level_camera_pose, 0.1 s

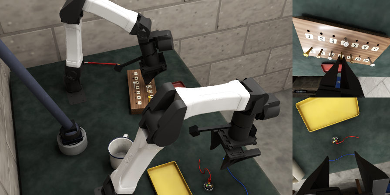R 211 825 619, -5 100 -3, -25 2 97, 75. L -4 880 1034, 22 97 4, -10 -1 99, 10. Camera 1742, 0 68 73, 100 0 0
R553706405495600497475502597075 L499720508522597504490499599010

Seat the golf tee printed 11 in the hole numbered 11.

L499720508522597503489499599025
